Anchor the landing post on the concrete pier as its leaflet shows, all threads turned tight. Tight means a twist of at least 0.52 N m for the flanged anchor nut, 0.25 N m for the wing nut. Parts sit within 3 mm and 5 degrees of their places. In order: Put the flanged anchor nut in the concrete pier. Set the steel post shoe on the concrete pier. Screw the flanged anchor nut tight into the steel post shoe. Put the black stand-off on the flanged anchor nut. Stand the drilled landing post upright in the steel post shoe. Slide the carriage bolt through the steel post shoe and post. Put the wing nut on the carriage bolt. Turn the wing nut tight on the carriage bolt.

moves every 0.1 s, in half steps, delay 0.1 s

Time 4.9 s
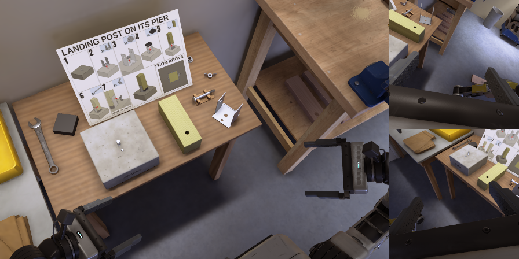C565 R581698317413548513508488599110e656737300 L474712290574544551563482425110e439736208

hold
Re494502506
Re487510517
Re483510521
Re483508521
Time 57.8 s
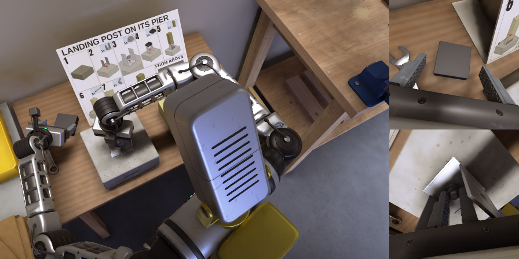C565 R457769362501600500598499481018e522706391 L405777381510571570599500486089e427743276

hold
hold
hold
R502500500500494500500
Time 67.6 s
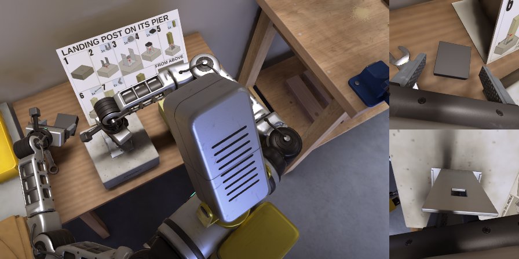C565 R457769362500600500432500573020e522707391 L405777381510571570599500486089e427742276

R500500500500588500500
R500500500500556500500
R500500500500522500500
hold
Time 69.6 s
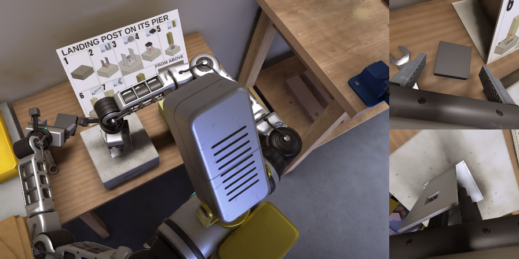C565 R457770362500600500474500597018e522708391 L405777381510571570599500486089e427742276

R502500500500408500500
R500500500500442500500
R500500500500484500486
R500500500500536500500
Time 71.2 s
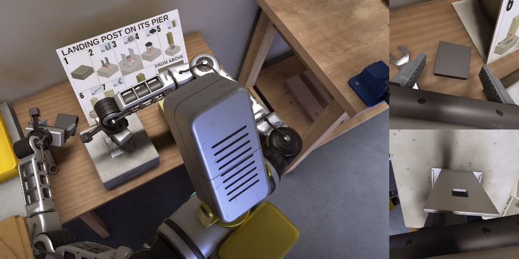C565 R457770362500600500425500566026e522707391 L405777381510571570599500486089e427742276

R500500500500576500500
R500500500500594500500
R502500500500588500500
R502500500500556500500
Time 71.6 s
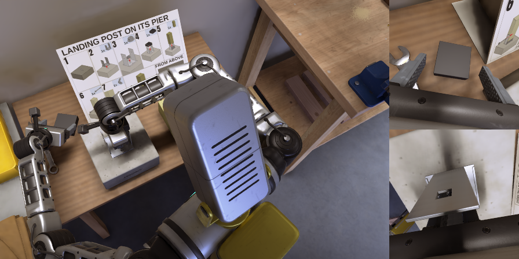C565 R457770362500600500462500592020e522707391 L405777381510571570599500486089e427742276

R502500500500514500510
R502500500500464500506
R500500500500424500500
R500500500500406500500
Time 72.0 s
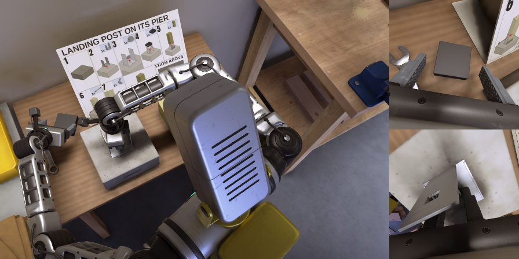C565 R457770362500600500474500596026e522707391 L405777381510571570599500486089e427742276

R500500500500410500500
R500500500500444500500
R500500500500486500486
R500500500500538500500
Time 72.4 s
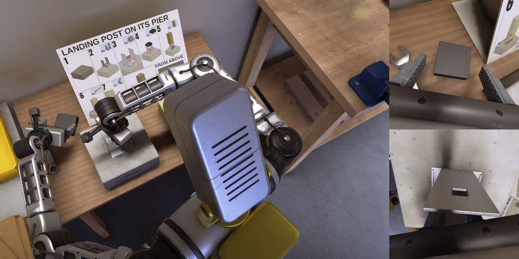C565 R457770362500600500424500565026e522707391 L405777381510571570599500486089e427742276

R500500500500578500500
R500500500500592500500e500494500
R500500500500588500500
R500500500500556500500
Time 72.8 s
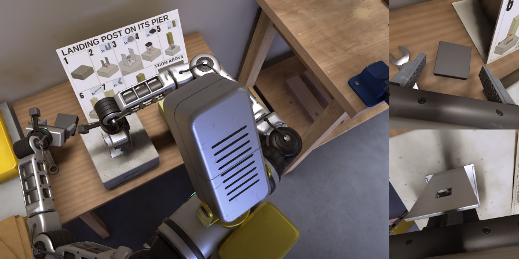C565 R457770362500600500461500592020e522707391 L405777381510571570599500486089e427742276

R500500498500514500510
R500500498500464500506
R500500500500424500500
R500498500500408500500
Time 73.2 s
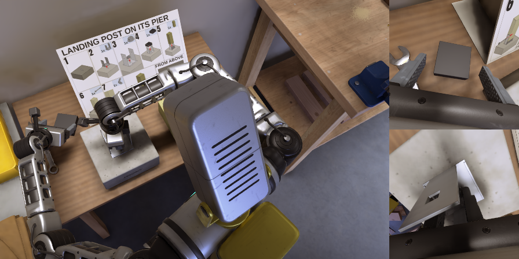C565 R457770362500600500474500596026e522707391 L405777381510571570599500486089e427742276

R500498500500412500500
R500500500500444500500
R500500500500486500486
R500500500500536500500
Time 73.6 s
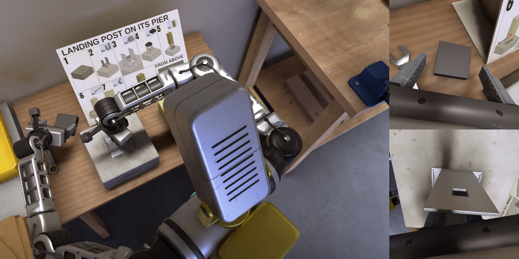C565 R457769362500600500425500566026e522707391 L405777381510571570599500486089e427742276

R500500500500576500500
R500500500500592500500
R500500500500588500500
R502500500500556500500
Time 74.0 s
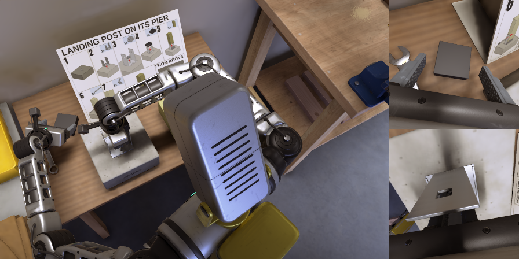C565 R457769362500600500461500592018e522707391 L405777381510571570599500486089e427742276

R502500500500514500510
R502500500500464500508
R500500500500424500500
R500500500500408500500
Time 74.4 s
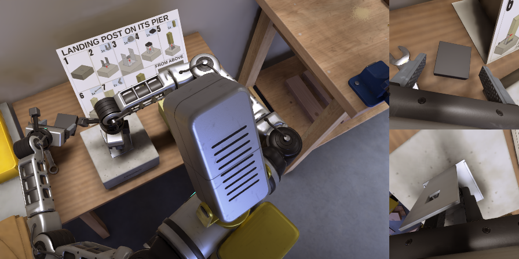C565 R457769362500600500473500596026e522707391 L405777381510571570599500486089e427742276

R500500500500412500500
R500500500500444500500
R500500500500486500487
R500500500500536500500
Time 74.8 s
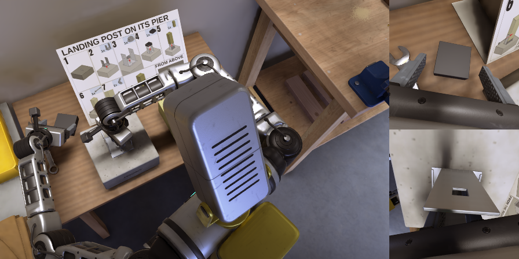C565 R457769362500600500425500566026e522707391 L405777381510571570599500486089e427742276

R500500500500576500500
R500500500500592500500
R500500500500588500492
R500500500500556500500
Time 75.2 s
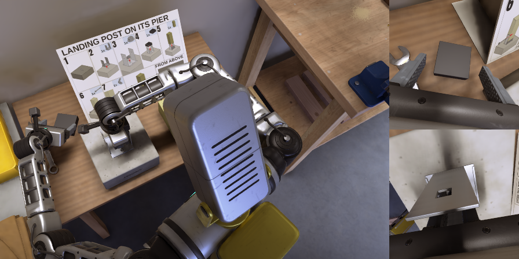C565 R457770362500600500461500592020e522707391 L405777381510571570599500486089e427742276

R500500498500522500500
hold
hold
R500500498500458500510
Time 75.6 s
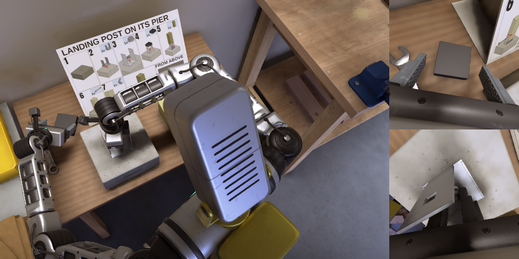C565 R457770362500600500486500599020e522707391 L405777381510571570599500486089e427742276

R500500498500418500506
R500500500500406500500
R500500502500412500500
R500500502500444500500
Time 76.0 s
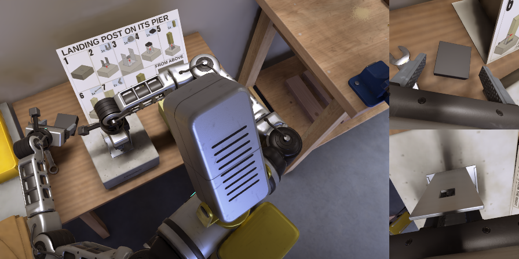C565 R457770361500600500442500581026e522707391 L405777381510571570599500486089e427742276

R500500500500486500487
R500500500500538500500
R500500500500576500500
R500500500500592500500e500494500
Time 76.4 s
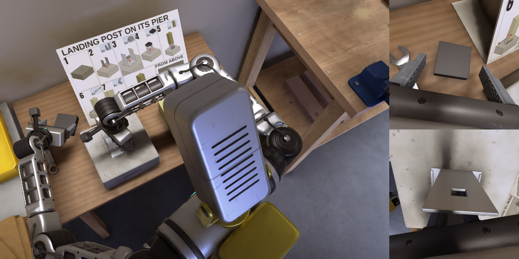C565 R457770362500600500432500574020e522708391 L405777381510571570599500486089e427742276

R500500500500588500492
R500500500500556500500
R500500500500514500510
R500500498500464500506
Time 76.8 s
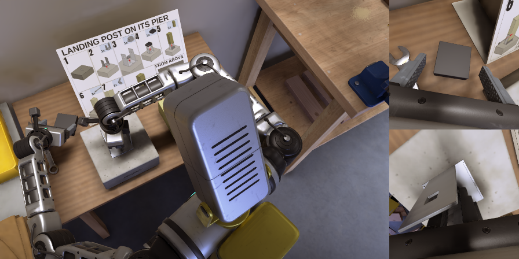C565 R457770362500600500484500599020e522707391 L405777381510571570599500486089e427742276

R500500498500424500500
R500500500500408500500
R500500502500412500500
R500500500500444500500
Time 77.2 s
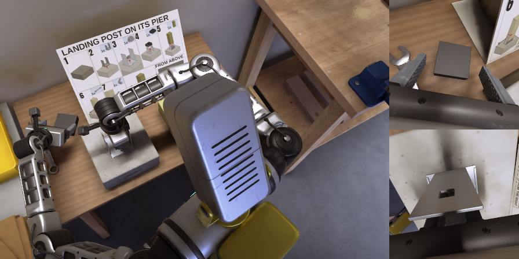C565 R457770362500600500442500582026e522707391 L405777381510571570599500486089e427742276

R500500500500486500484
R500500500500536500500
R500500500500574500500
R500500500500574500500
